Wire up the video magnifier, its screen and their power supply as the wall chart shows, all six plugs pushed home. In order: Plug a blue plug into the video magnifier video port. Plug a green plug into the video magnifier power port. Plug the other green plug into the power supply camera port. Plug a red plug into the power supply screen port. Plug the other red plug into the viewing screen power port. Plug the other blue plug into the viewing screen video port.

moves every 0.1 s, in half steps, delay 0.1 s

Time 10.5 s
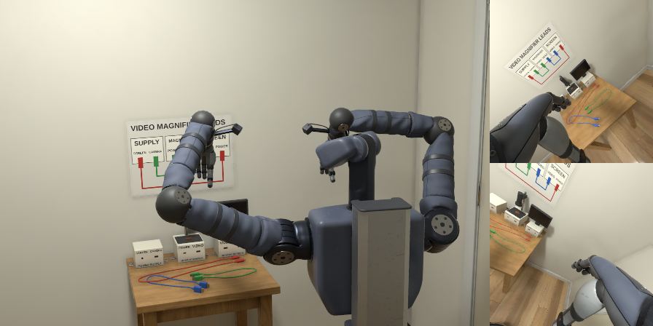C512 R562617733500600500488500599096t515488623i521606624m504606625r487607622l472604602e645581716 L466613713500600500512500401096t515512623i521394624m504394625r487393622l472396602e450606623

hold
Rm500498500
Ri498500500m500481499r500489501l500498501
Ri496500500m500456485r500458494l502476507
Ri495500500m502444462r502436467l506446496
Rm502457456r503447447l507438468
Ri498500500m502481467r502476454l504461454
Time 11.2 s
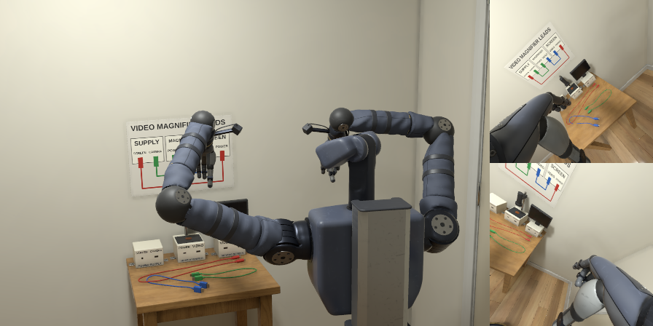C512 R562617733500600500488500599077t515488623i517605624m505554601r488552604l476565606e645581716 L466613713500600500512500401096t515512623i521394624m504394625r487393622l472396602e450606623

Rr501496475l502487462
Rm500499493l500501484
Rt500501500i499499500m500500496r500500496l501500495
R500498500t500509501i499491501l501500497
R500496500t500512501i500489501
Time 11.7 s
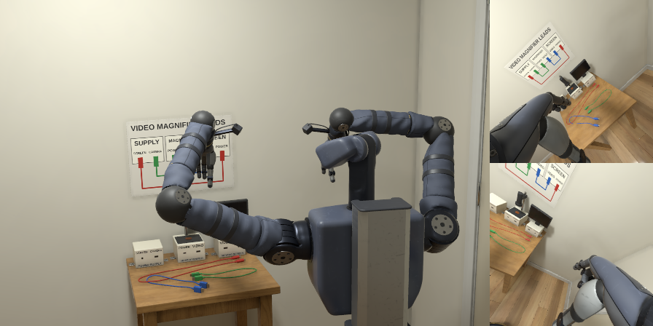C512 R562617733500600500488500599070t515489623i515604624m506544575r490540567l479539561e645581716 L466613713500600500512500401096t515512623i521394624m504394625r487393622l472396602e450606623

R500494500t500515501i500485501l500500499
Rt500513500i500487500
Rt500513500i500487500
Rt500514500i500488500
Rt500513500i500488500
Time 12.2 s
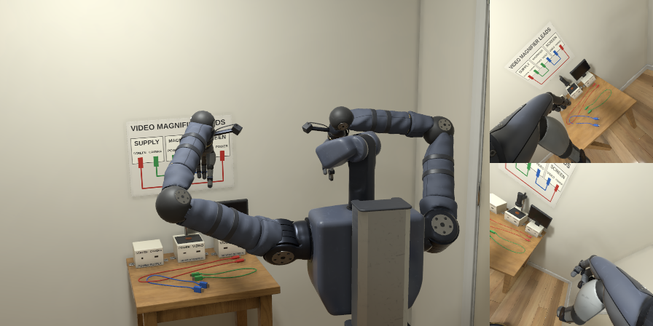C512 R562616733500600500488500599039t515509624i515583625m506544575r490540566l479539560e645581716 L466613713500600500512500401096t515512623i521394624m504394625r487393622l472396602e450606623

Rt500511500i500488500 L500498500
R502494500t500509500i500488500e500492500 L500492500e500492500
R502484500t500508500i500495500e500482500 L502482500e500482500
R500472500t500502500i500495500e500472500 L502474500e500474500
R500464500t500503500e500464500 L502466500e500466500
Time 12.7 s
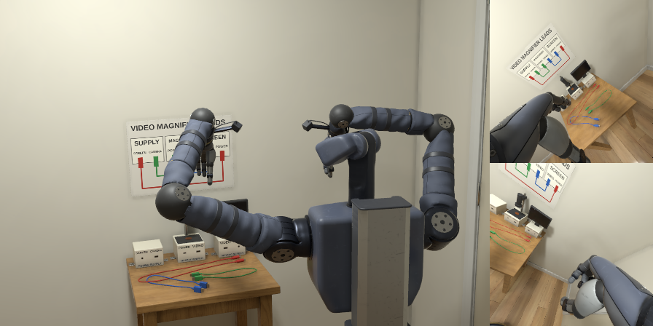C512 R562613733500600500488500599016t515525624i515568625m506544575r490540566l479539560e645579716 L466610713500600500512500401096t515512623i521394624m504394625r487393622l472396602e450604623

R500456498t500501500e500458500 L500456500e500458500
R500450498t501509498i501491498m500500498r500500499l500500498e500456498 L500448500e502452500
R500448500t500501500i500498500m500500499r500500501l501500500e500456498 L500448500e504452499
R502454500t500507498i500493498m500500499r500500499l501500499e500458500 L500454500e502456500
R502460500t499498501i499504501m500500501r500500501l500500501e500460500 L500458500e500460500
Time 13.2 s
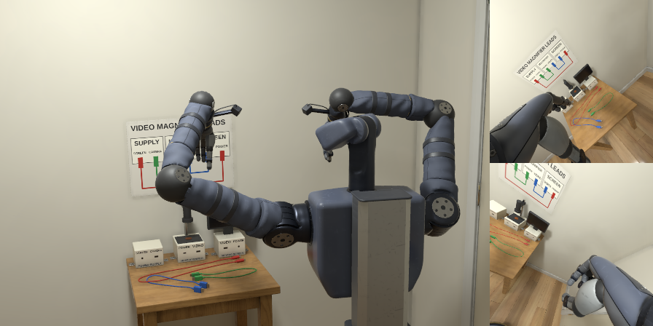C512 R562600733500600500488500599008t516529624i516562625m506544573r490540566l479539559e644568716 L466597713500600500512500401096t515512623i521394624m504394625r487393622l472396602e451593623

R500460500e500460500 L500460500e500460500
R500460500e500460500 L500462500e500462500
R500460500e500460500 L500460500e500460500
R500462500e500460500 L500460500e500460500
R500462500e500460500 L502460500e500460500
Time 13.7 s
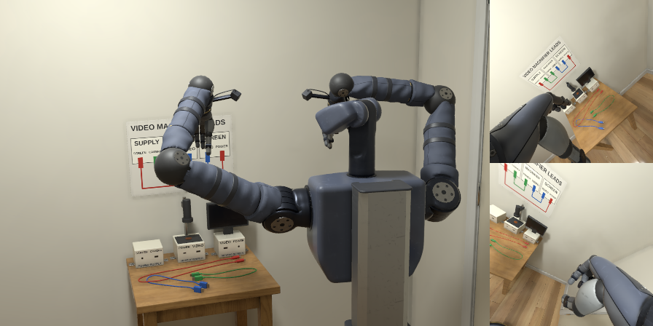C512 R562590733500600500488500599011t515528624i515565625m506544574r490540566l478539560e644557716 L466586713500600500512500401096t515512623i521394624m504394625r487393622l472396602e451582623

R500460500e500460500 L502460500e500460500
R500460500e500460500 L500460500e500460500
R500458500e500460500 L500458500e500460500
R500460500e500460500 L500460498e500462500
R500460500e500460500 L500460500e500460500
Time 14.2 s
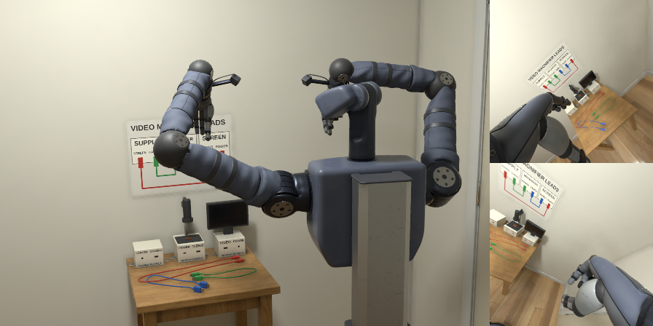C512 R562579733500600500488500599011t515528624i515565625m506544574r490540566l478539560e644546716 L466575713500600500512500401096t515512623i521394624m504394625r487393622l472396602e451571623

R502462500e500460502 L500462500e498462500
R502460500e500460502 L500458500e500460500
R500460500e500460500 L502460500e500460500
R500460500e500460500 L502460500e500460500
R500458500e500458500 L500460500e500460500
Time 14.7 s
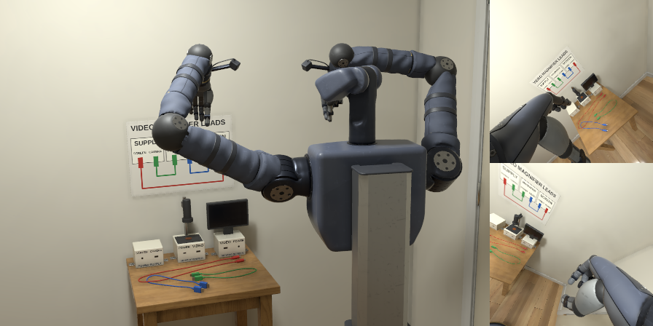C512 R562568733500600500488500599011t515528624i515565625m506544574r490540566l478539560e644535716 L466565713500600500512500401096t515512623i521394624m504394625r487393622l472396602e451560623

R500460500e500458500 L500460500e500460500
R500462500e500460500 L500460500e500460500
R502464500e500462502 L500464500e498464498
R502472500e503462504 L500472500e496468499
R500482500e502474502 L500482500e496480499
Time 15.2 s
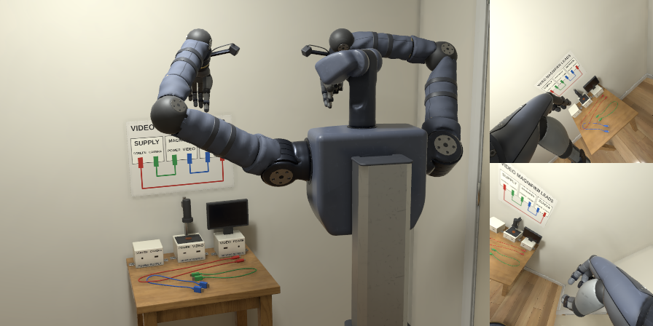C512 R562557733500600500488500599011t515528624i515565625m506544574r490540566l478539560e644524716 L466554713500600500512500401096t515512623i521394624m504394625r487393622l472396602e450549623

hold
hold
hold
L502498500 B500500503
B501500509
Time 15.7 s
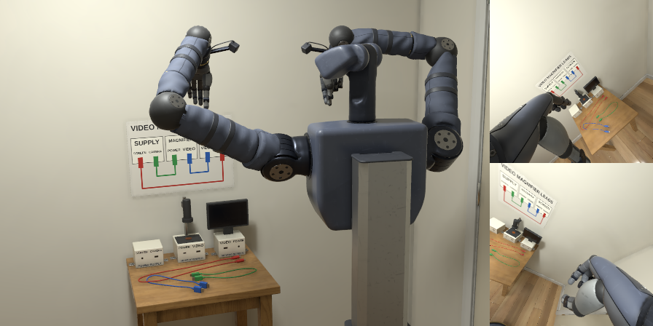C512 R562556733500600500488500599011t515528624i515565625m506544574r490540566l478539560e645521716 L466553713500600500512500401096t515512623i521394624m504394625r487393622l472396602e450547623

B501500516
B501500523
L498500498 B502500530
B503500536
B503500542
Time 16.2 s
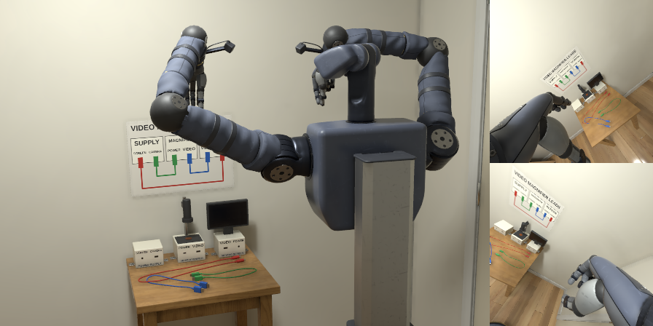C512 R554556732500600500480500598011t515528624i515565625m506544574r490540566l478539560e639521721 L460553704500600500520500402096t515512623i521394624m504394625r487393622l472396602e451547615

B503500548
L500498498 B503500554
R500498498 B504500559
B504500564
R498500498 B504500568
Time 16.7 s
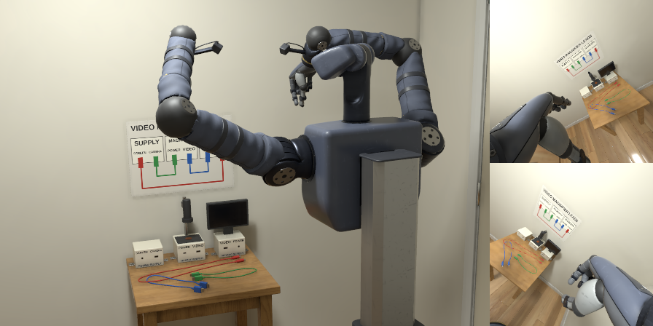C512 R536556728500600500461500592011t515528624i515565625m506544574r490540566l478539560e623521733 L450553682500600500539500408096t515512623i521394624m504394625r487393622l472396602e458547594

B505500572
L500500498 B505500575
B505500578
B505500581
B506500583
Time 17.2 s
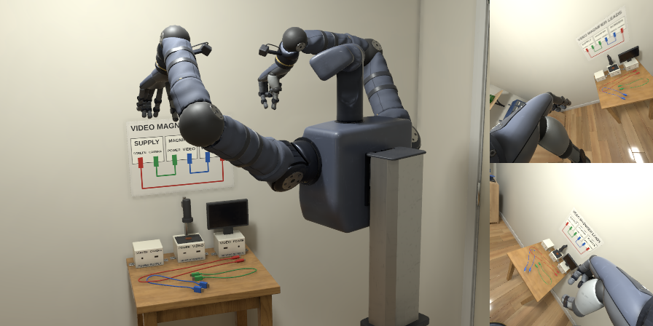C512 R513556716500600500437500578011t515528624i515565625m506544574r490540566l478539560e595521745 L442553648500600500563500422096t515512623i521394624m504394625r487393622l472396602e474547566

B506500585
B506500585
B505501586
B505501585
B506501584
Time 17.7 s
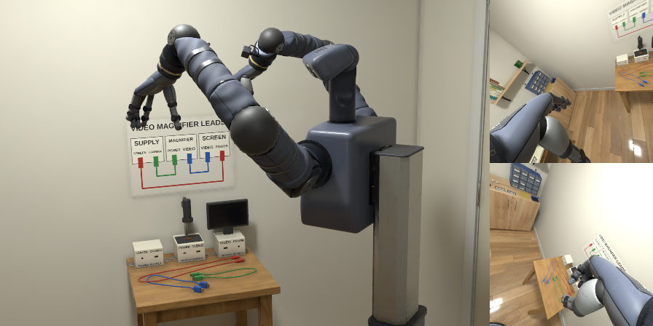C512 R491556695500600500416500554011t515528624i515565625m506544574r490540566l478539560e561521749 L446553608500600500584500446096t515512623i521394624m504394625r487393622l472396602e502547541

B506501582
B505500581
B505500578
B505500575
B505500571
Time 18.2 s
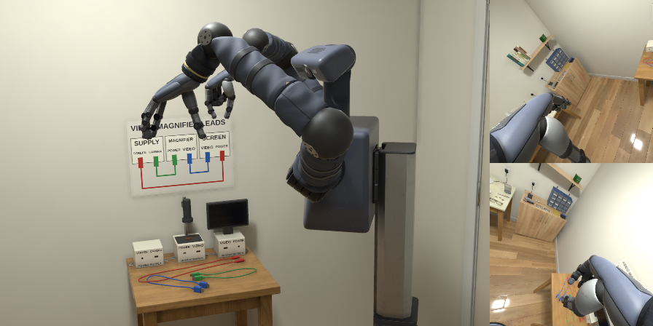C512 R478556670500600500404500526011t515528624i515565625m506544574r490540566l478539560e528521742 L461553573500600500597500474096t515512623i521394624m504394625r487393622l472396602e535547526

B504500567
B504500562
B504500557
B504500552
B503500546
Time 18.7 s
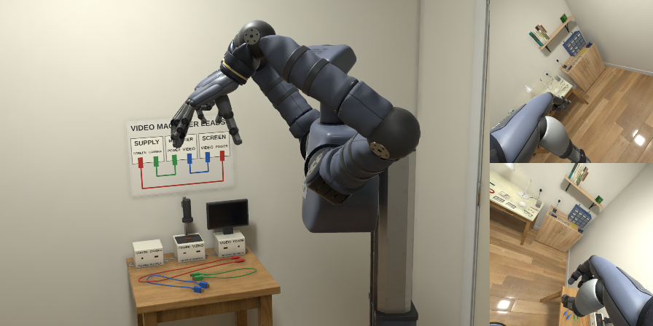C512 R473556648500600500400500503011t515528624i515565625m506544574r490540566l478539560e504521729 L480553550500600500600500497096t515512623i521394624m504394625r487393622l472396602e564547522

B503500540
L500498502 B502500534
L499498504 B502500528
B501500521
R501500504 B501500513
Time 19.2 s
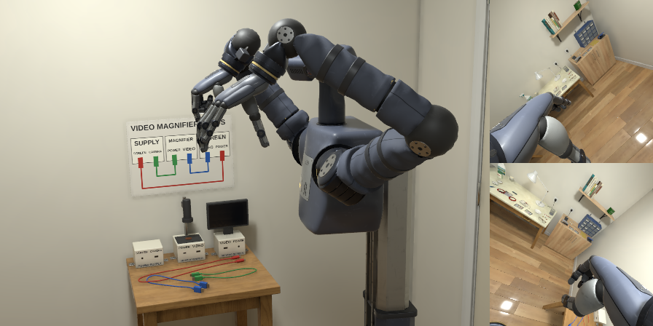C512 R473556636500600500401500489011t515528624i515565625m506544574r490540566l478539560e492521719 L492553540500600500599500511096t515512623i521394624m504394625r487393622l472396602e581547523

L498500502 B501500506
B505500502
B515500500
R494500501 B529500500
B542500500
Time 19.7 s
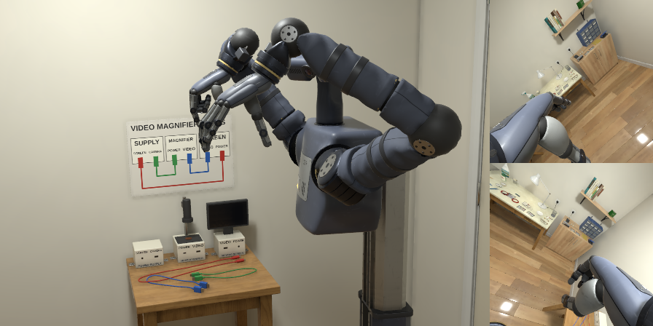C512 R471555634499600500401499488011t515528624i515565625m506544574r490540566l478539560e487521717 L492552539499600500599501512096t515512623i521394624m504394625r487393622l472396602e581546523

B552500501
B558500501
B560500501
B558500500
B552500500
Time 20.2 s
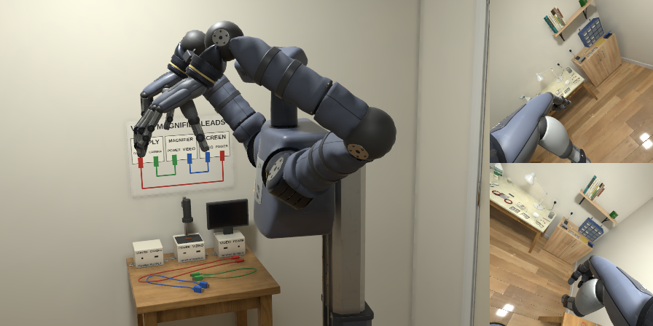C512 R439556630500600500401500488011t515528624i515565625m506544574r490540566l478539560e460521714 L460553534500600500599500513096t515512623i521394624m504394625r487393622l472396602e554546520

B542500500
B530500500
B516500500
hold
hold
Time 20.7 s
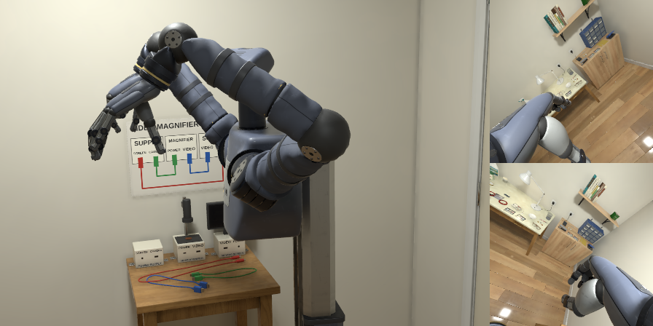C512 R421556628501600500401501488011t515528624i515565625m506544574r490540566l478539560e440521711 L442553532501600500599499513096t515512623i521394624m504394625r487393622l472396602e534546517

hold
hold
hold
hold
hold
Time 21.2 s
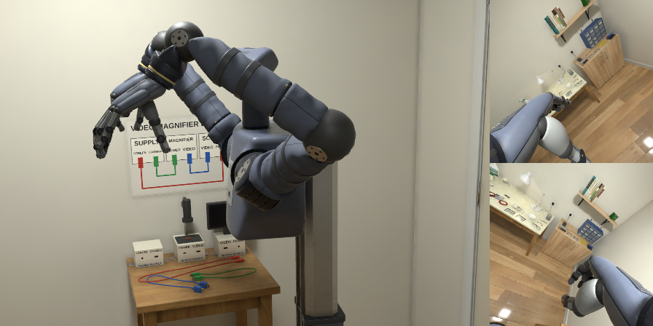C512 R423556628500600500401500488011t515528624i515565625m506544574r490540566l478539560e440521711 L444553533500600500599500513096t515512623i521394624m504394625r487393622l472396602e534546517

hold
hold
hold
R496504499498500498500
R493512497493502493500
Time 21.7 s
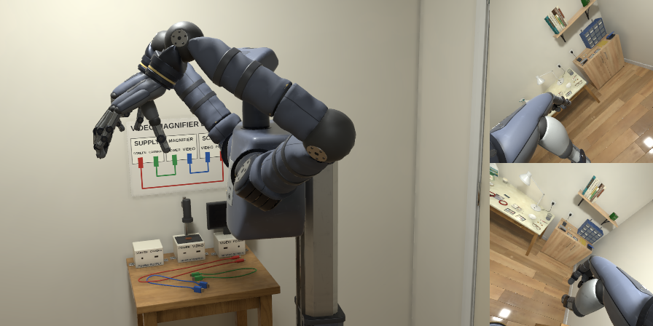C512 R424556628500600500401500488011t515528624i515565625m506544574r490540566l478539560e440521711 L444553533500600500599500513096t515512623i521394624m504394625r487393622l472396602e534546517

R491518497488504490500
R493524497484506486500
R493530497479510481500e483522521
R493534495476512475500e482526525
R491540493471514472500e476534530
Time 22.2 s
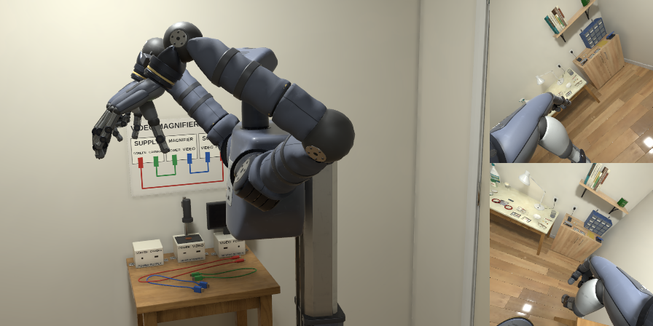C512 R422562627513598485401512493011t515528624i515565625m506544574r490540566l478539560e436525715 L444553533500600500599500513096t515512623i521394624m504394625r487393622l472396602e534546517

R491546491469518466500e473542534
R493548491466522461500e473548538
R493550493463526455500e474556542
R495552495460530449500e475562548
R497552494459536442500e478568552
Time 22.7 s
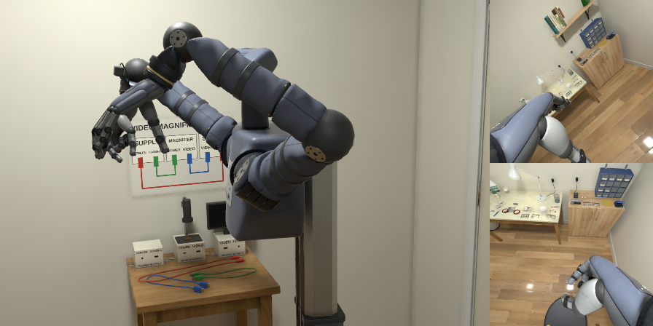C512 R421574623539578451411546503011t515528624i515565625m506544574r490540566l478539560e429537724 L444553532500600500599500513096t515512623i521394624m504394625r487393622l472396602e534546517

R495550497460542435500e482574551
R494550501459548429500e490580556
R493550505460552423500e497586561
R489550510461556417500e505586562
R485552519462560409500e518584564
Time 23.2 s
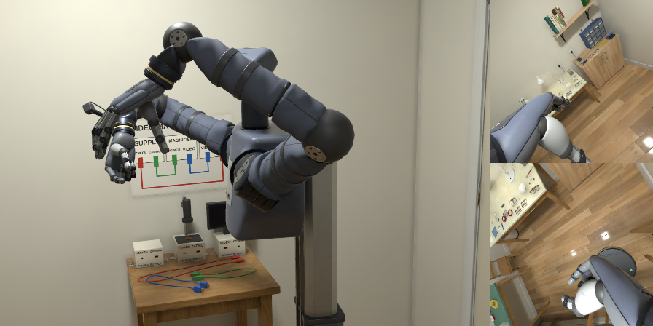C512 R420586621541522411461592505011t515528624i515565625m506544574r490540566l478539560e425557739 L444553533500600500599500513096t515512623i521394624m504394625r487393622l472396602e534546517

R480556527463564402500e528588563
R475560536466568398500e538588563
R471568547467572392500
R471580559468574385500
R473590573468578383500
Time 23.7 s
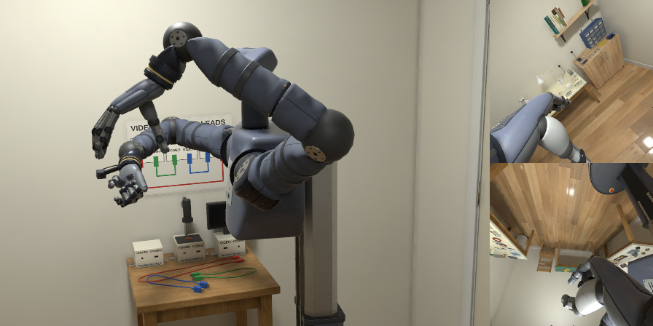C512 R410601630473480406547583469011t515528624i515565625m506544574r490540566l478539560e434580756 L444553533500600500599500513096t515512623i521394624m504394625r487393622l472396602e534546517

R476600585470582381500
R478604596468584382500
R473600601467586388500e575528541
R467592604466588396500e559508529
R463582605462590407500e546500521
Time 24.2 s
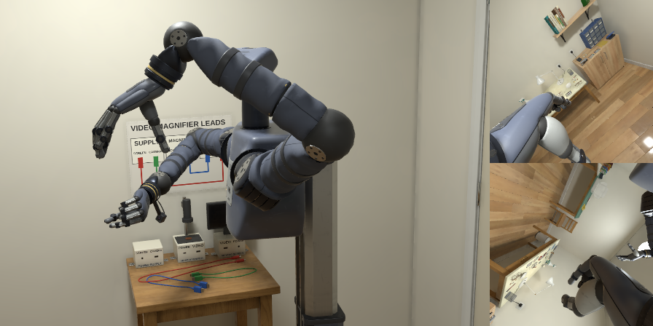C512 R401629657414527457545500410011t515528624i515565625m506544574r490540566l478539560e455592770 L444553533500600500599500513096t515512623i521394624m504394625r487393622l472396602e534546517

R464580609461592415500e539498518
R467574612458592423500e530494512
R475572617455594432500
R488570621457598442500
R501568625458600448500
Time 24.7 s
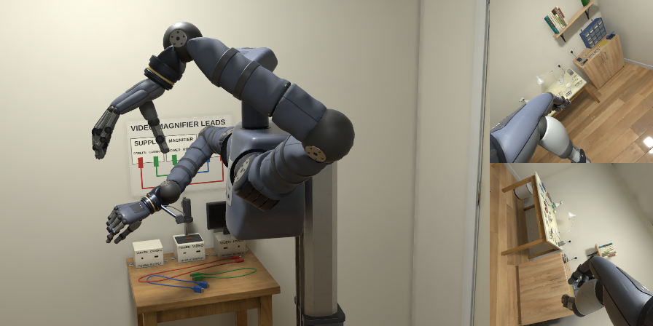C512 R394653689440580503448463423011t515528624i515565625m506544574r490540566l478539560e465592775 L444553533500600500599500513096t515512623i521394624m504394625r487393622l472396602e534546517

R511568628461604455500
R522568632466608463500
R533572639471612466500
R543578639477616467500
R552578626487608468500
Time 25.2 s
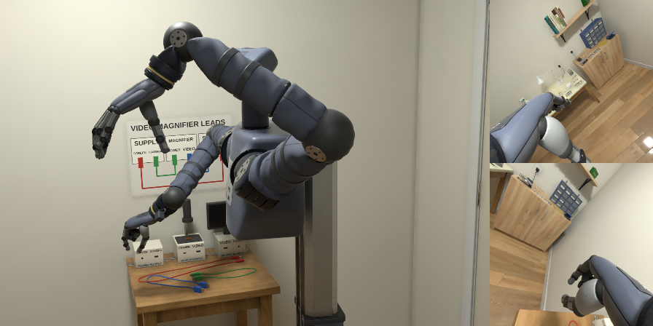C512 R402673726484598510403482519011t515528624i515565625m506544574r490540566l478539560e472590777 L444553533500600500599500513096t515512623i521394624m504394625r487393622l472396602e534546517

R554572601495594468500
R554562579499582470500
R554552561502576471500
R556544548504570473500
R558536536506566473500
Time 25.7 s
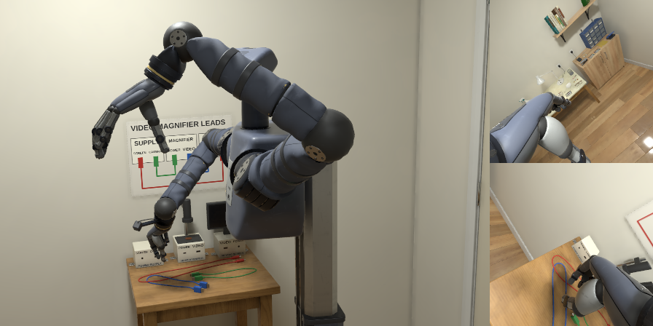C512 R420690750519598505448505585011t515528624i515565625m506544574r490540566l478539560e468594775 L444553533500600500599500513096t515512623i521394624m504394625r487393622l472396602e534546517

R557528526506562475500e472516488
R553520516507556477500
R550514509509552476500
R547510503509548476500
R542506498507544479500
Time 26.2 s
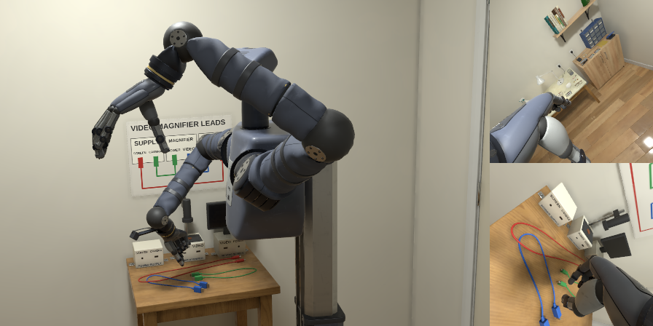C512 R437696756541591495502505600011t515528624i515565625m506544574r490540566l478539560e463598773 L444553533500600500599500513096t515512623i521394624m504394625r487393622l472396602e534546517

R540502496507540481500
R535500493507534481500
R529498492507530481500
R525496492506526485500
R521496491504522487500
